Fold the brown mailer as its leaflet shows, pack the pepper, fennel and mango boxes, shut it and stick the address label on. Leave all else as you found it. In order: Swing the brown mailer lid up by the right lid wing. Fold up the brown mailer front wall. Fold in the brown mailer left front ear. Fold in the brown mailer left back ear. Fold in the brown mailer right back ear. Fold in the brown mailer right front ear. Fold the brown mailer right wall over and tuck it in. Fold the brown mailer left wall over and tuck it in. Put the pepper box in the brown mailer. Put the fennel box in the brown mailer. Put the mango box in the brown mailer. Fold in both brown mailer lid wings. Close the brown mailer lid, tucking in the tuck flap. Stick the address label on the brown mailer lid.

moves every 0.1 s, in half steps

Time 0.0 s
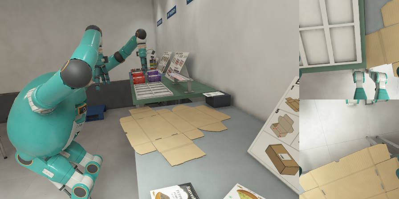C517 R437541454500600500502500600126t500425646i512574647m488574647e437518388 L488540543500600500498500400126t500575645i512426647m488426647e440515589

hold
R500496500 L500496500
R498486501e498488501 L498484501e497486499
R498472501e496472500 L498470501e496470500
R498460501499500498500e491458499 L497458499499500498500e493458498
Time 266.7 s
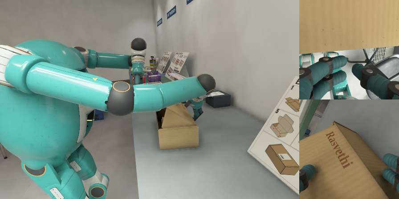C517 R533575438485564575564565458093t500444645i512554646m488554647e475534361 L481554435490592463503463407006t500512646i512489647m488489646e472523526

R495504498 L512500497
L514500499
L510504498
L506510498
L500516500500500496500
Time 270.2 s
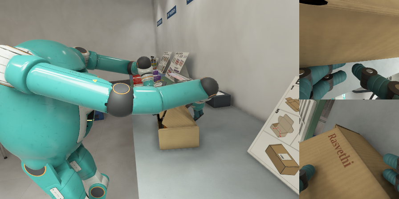C517 R534574437484558580556572458094t500444646i512554646m488555646e475535361 L499575435515592463494463407007t500512646i512488647m488489646e469532527

R496504501t500502500 L508498499501502508500i500502499
R498504501498500501500m500495501 L513502499500504515500
L514500499500504517500
R498502501499500498500 L514496499501502514500
R498502501499500496500t500503500 L512490497500502511500
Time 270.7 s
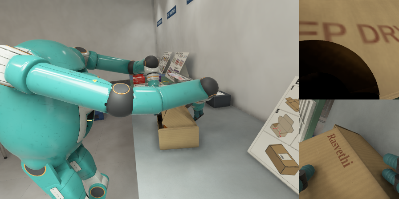C517 R534574437485559580556571458094t500443645i512554646m488554647e475535361 L502575435503593463498463407006t500512646i512489646m488489646e470531525

L507488497i500501500
R496504501497498499500 L502486499
R494504502497496497500t500504501 L500486500500500496500
R494504502496494495500m500497500 L497486499501500491500
R494506500495494493500 L497488499500502489500
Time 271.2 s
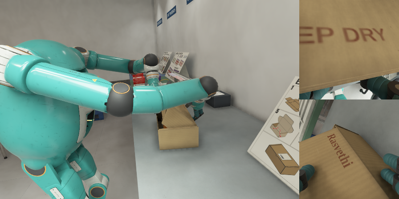C517 R534574437485560578558570458092t500444645i512554646m488552647e475535360 L501573435505593463497463407006t500512646i512489647m488489646e471530525

R494508500495496493500t500505501m500499500 L497488499499502487500
R496508500495496493500 L497488499499500487500
R494508502493494494500 L495488498499500487500
R496506501493494494500m500501500 L497488499500500489500
L500494500500500494500
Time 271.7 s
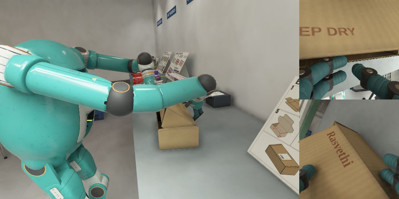C517 R533574437485563576563566458092t500444646i512554646m488552647e475534360 L500570434515591462493463407006t500512646i512489647m488489646e470529526

Rt500505500 L500498500
Rm500501499
R497506499m500501499 L502498499
Rm500501499
Rm500501500
R496508500496498495500m500501500 L502500499
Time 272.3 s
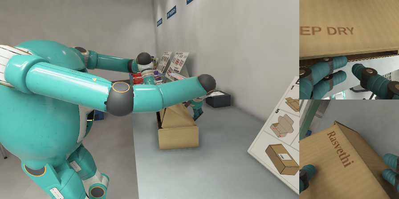C517 R533574438485563576563565458092t500445645i512554646m488554646e475534360 L500570434515591462492463407006t500512646i512489646m488489646e470529527

R492508501494496491500 L502504499
R492508501494494491500 L500506500i500499500
R493508498493492492500 L500504500
R493508498492492490500m500500501 L500504500
R494508500494494490500 L500504500
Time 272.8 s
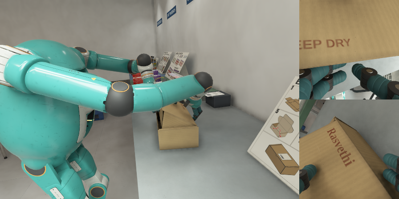C517 R532575438487568572569559458091t500446645i512554646m488555646e475534358 L500572434515591462492463407006t500512646i512489647m488489646e470530527

R494510500494494490500t500502501 L500504500
R493510498492494490500m500499500 L500504500
R493510498492494490500 L500504500
R494510500494494490500t500501500 L498502501i500501500
R494512500493494488500 L486494508501500497500
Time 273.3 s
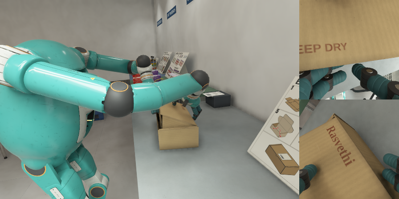C517 R531576438490572569574552458090t500447646i512554646m488554647e474533357 L498573435515591462492463407007t500512646i512488647m488489646e469531527

R491514499490494487500t500500499 L476486520498500494500
R491512499490494485500t500499500 L476486544492502486500
R494508500492494484500 L483492565489504478500
R494510502491494482500 L490492573485504474500
R493512503491494482500 L492494572485504474500
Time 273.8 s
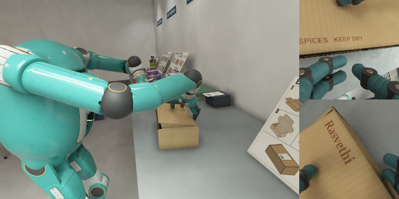C517 R530578438497577563582538458091t500446646i512554646m488554647e474533354 L494569449530583454483457411006t500512646i512489647m488489646e458531544

R492510501489496483500 L493496559489504478500
R494510500491496482500 L495496541492502484500
R496510501492496484500 L499498520
R496510501492496486500 L500502506499502498500
R498506501493498488500t500499500
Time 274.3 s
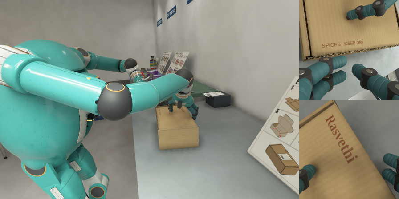C517 R529580438506581558588523458092t500445646i512554646m488554647e473533351 L493569457537578449476455414006t500512646i512489647m488489646e446529556

R497508499494498490500 L500500500
R496510500494498491500
R496514500
hold
hold
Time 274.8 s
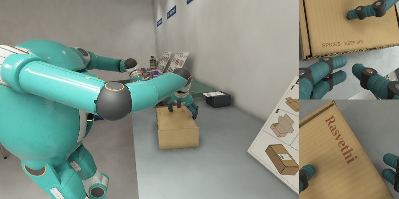C517 R529579438509582557588520458093t500444645i512554646m488554647e473532350 L493569457537578450477455414006t500512646i512489647m488489646e446529556

R496514500496498495500
hold
hold
R499496496t500505500i500495500m500496500 L506496515498488501500t500504500i500496500m500495500
R503474490495500498500t500513500i500487500m500488500 L511492534497476503500t500512500i500487500m500487500
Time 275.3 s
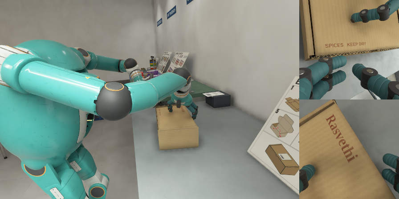C517 R529579437509582556589519458089t500446645i512552646m488552647e473532349 L494568459540578451482454413010t500514646i512487647m488487646e446529557

R507446480494510500500 L517486554498464505500t500512500
R505432470491518504500i500494500m500495500 L519484565496456506500
R497454465487526510500t500504500i500496500m500495500 L522484573494452507500i500496500
R492478462485532512500t500498501i500495500m500496500 L525484574494450507500
R492490462486534514500t500495500i500498500m500497500 L539490571492450507500
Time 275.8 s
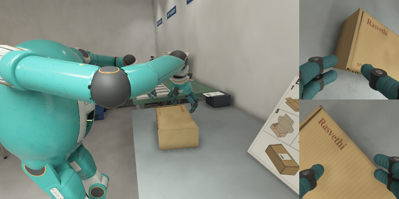C517 R529567428514589544575519437068t500456646i512540646m488542647e473522344 L500564478553578467522450416031t500525646i512476647m488476646e437524563

R492492462486534514500t500501500i500499500 L555496569489452504500
R490492463484532515500t500512499i500494500m500493500 L579508559484458502500
R491492465484532515500t500503500i500501500m500500499 L601516548478464500500
R492492464486534514500t500501500m500501500 L610522545476466499500e515532483
R492494462486534514500 L612524544477466496500e519534477
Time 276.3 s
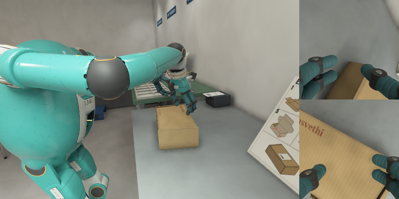C517 R526565417514595527549517414064t500459646i512540646m488540646e473516342 L525567493563574474550437441031t500525646i512476647m488476646e437528563

R490494463484534515500 L611522542477466496500e525538471
R491492465484534515500 L609524543477466496500e532540466
R492494462484534515500 L612526544477466496500e536538460
R492494462486534514500 L613524542476466494500
R492490464485534512500 L614520539478468494500
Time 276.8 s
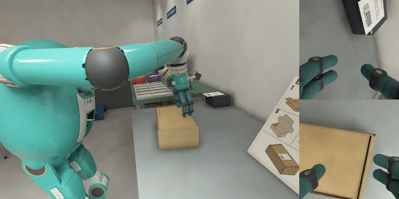C517 R524563407507599509517508402065t500458646i512541646m488541647e474511342 L555573506572566480562426475031t500525646i512476647m488476646e446537553

R491496465484532515500 L606530536481472497500
R493494472487526511500 L587530524488484498500
R496496480492518507500 L560528511497494499500
R497498488495510504500 L531516503
L510504498
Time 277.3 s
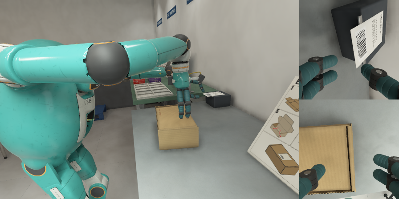C517 R522562401500600500498500400065t500458646i512541646m488541647e474509343 L572580511574565484563424486031t500525646i512476647m488476646e457541540

hold
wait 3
L499500498
hold
hold
L507504502
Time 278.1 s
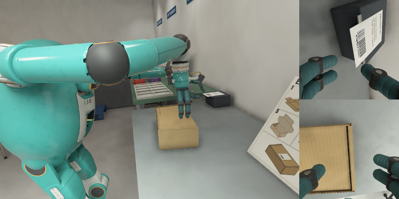C517 R522562401500600500499500400065t500458646i512541646m488541647e474509343 L572580511575565484563424486031t500525646i512476647m488476646e457541540

L515506505
L523508510499502498500
L529512512
L530512510500502500500
L529506508
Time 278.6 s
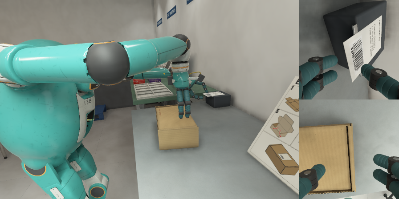C517 R522562401500600500499500400065t500458646i512541646m488541647e474509343 L579582514575564482562423485031t500525646i512476647m488476646e461540535

L521504505
L514504503
hold
hold
hold
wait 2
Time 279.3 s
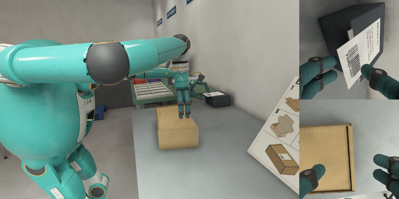C517 R522562401500600500499500400065t500458646i512541646m488541647e474509343 L582583514575564482562423485031t500525646i512476647m488476646e464538531

L501500502
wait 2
L500500500
hold
Lt500496500i500505500m500504500
Lt500495500
Lt500495500i500505500m500504500
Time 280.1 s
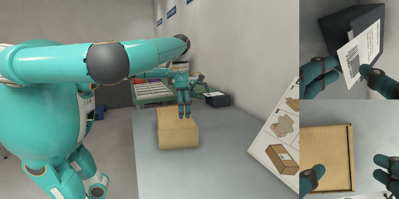C517 R522562401500600500499500400065t500458646i512541646m488541647e474509343 L582583514575564482562423485025t500521646i512480647m488479646e464538531

Lt500495500i500506500m500504500
Lt500495500i500505500m500504500
Lt500495500i500505500m500504500
Lt500495500i500506500m500504500
Lt500495500i500506500m500504500
